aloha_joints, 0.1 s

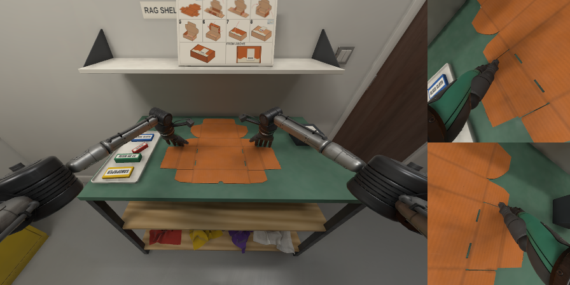R joints 74 28 -68 60 56 -80 50, 626 -202 849, -35 13 -93, 87 -33 -37, 29, tips 55 104 75, 26 141 100, 4 154 101, -18 145 97, -40 121 88. L joints 73 28 -67 62 59 -77 31, 617 174 850, -37 0 -93, -93 1 37, 29, tips 55 -104 74, 26 -141 100, 5 -154 102, -18 -145 98, -40 -123 85. Torso joints 257. Base. Head 0 33. Camera 138 0 1321, 77 0 -63, 0 -100 0
[1.280, 0.482, -1.176, 1.084, 1.036, -1.344, 0.540, 0.30, 0.055, -0.104, 0.074, 0.026, -0.141, 0.100, 0.005, -0.154, 0.102, -0.018, -0.145, 0.098, -0.040, -0.123, 0.085, 1.290, 0.497, -1.183, 1.049, 0.977, -1.389, 0.864, 0.30, 0.055, 0.104, 0.075, 0.026, 0.141, 0.100, 0.004, 0.154, 0.101, -0.018, 0.145, 0.097, -0.040, 0.121, 0.088, 0.257, 0.000, 0.000, 0.000, 0.000, 0.574]

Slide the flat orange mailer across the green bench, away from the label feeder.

[1.244, 0.564, -1.174, 1.243, 1.033, -1.368, 0.601, 0.30, 0.055, -0.104, 0.074, 0.027, -0.143, 0.097, 0.005, -0.153, 0.102, -0.018, -0.144, 0.098, -0.040, -0.123, 0.086, 1.268, 0.597, -1.210, 1.213, 1.014, -1.393, 0.896, 0.29, 0.055, 0.104, 0.075, 0.027, 0.143, 0.097, 0.004, 0.153, 0.103, -0.018, 0.145, 0.097, -0.040, 0.123, 0.085, 0.257, 0.000, 0.000, 0.000, 0.001, 0.574]
